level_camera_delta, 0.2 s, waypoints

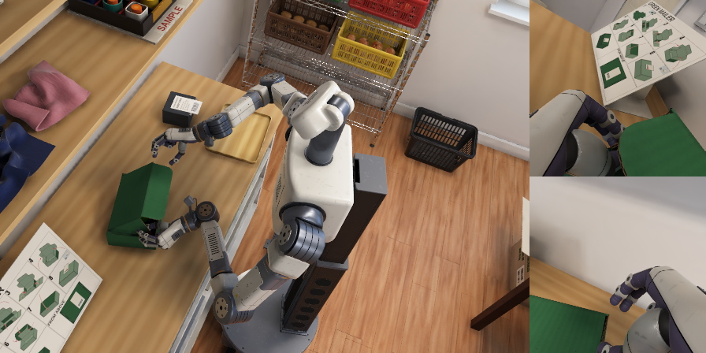R -147 1308 1037, -42 83 -36, -91 -38 19, 46, tips 15 16 124, 24 77 125, 6 77 125, -10 40 66, -21 39 60. L -190 1413 803, -91 33 26, 25 -7 97, 0, tips 16 -38 124, 24 -52 126, 6 -53 125, -10 -43 56, -22 -42 51. Base. Camera 2366, 12 79 60, 99 -15 0

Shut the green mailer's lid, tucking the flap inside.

R495490490521480503499t500500500i500500500m500500500r500500500l500500500 L500501500500500500500t501493498i498508497m500502499r500501500l500500500 B500500500
